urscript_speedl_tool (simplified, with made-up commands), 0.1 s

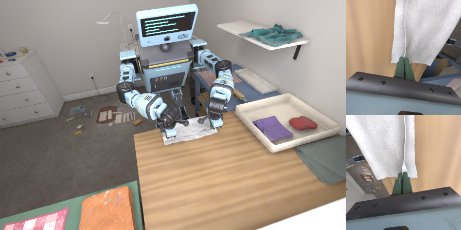R -86 689 673, -15 95 27, 24 30 -92, 2. L 167 690 728, 1 95 32, -22 -31 92, 2. Base. Camera 1488, -5 63 78, 100 8 0

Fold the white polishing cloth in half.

right: speedl(in_tool([-0.001, 0.039, 0.033, 0.10, -0.01, 0.00]), a=5)
right: rq_move(255)
left: speedl(in_tool([0.003, -0.036, 0.027, -0.10, 0.01, 0.01]), a=5)
left: rq_move(255)
set_base([0.000, 0.000, 0.00])
